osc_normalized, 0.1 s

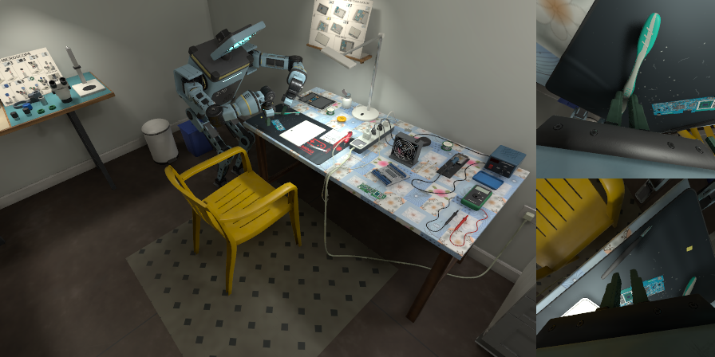R 521 -60 54, -16 9 -98, -82 54 18, 18. L 491 129 29, -35 -17 -92, 45 -89 -1, 12. Base. Camera 1619 -1244 1035, -52 54 -66, 76 65 -6

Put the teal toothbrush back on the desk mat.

[-0.019, -0.011, 0.000, -0.068, 0.059, -0.182, 0.67, 0.000, 0.000, 0.000, 0.000, 0.000, 0.000, 1.00, 0.000, 0.000, 0.000]
